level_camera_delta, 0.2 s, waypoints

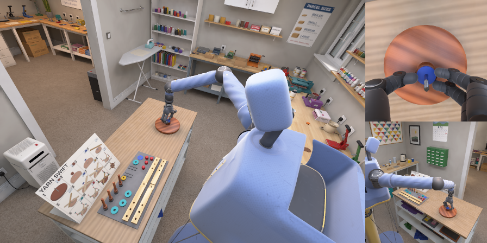R -6 1029 1189, 3 100 -3, -55 -1 -84, 32, tips 0 -29 158, 15 27 160, -15 24 159. Base. Camera 1093, 8 65 76, 99 -13 0

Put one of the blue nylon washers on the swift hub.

R500500500500500500505t500497500i500503500m500502500
